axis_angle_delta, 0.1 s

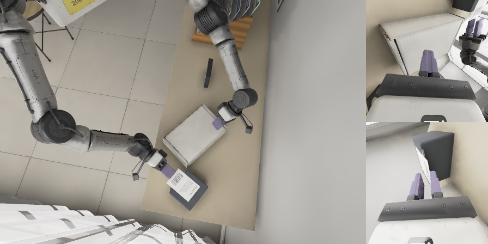R 637 -171 868, 94 14 -32, -31 -4 -95, 17. L 623 103 907, -9 -61 -79, -11 -78 62, 0. Camera 759 -246 1891, -23 24 -94, 67 74 3

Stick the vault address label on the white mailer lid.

right position: 0.3 0.1 -0.1; rotation: 0.09 -0.94 -0.32 0.3; gripper: 0.0
left position: 0.1 0.0 0.0; gripper: 0.0
